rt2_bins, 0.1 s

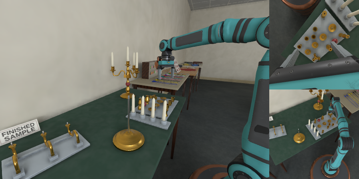R 624 -54 245, -10 2 -99, 18 98 0, 110. Base. Camera 35 679 411, 77 -58 -28, -60 -80 1

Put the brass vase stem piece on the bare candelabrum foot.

0 141 133 117 132 139 111 83 128 128 128
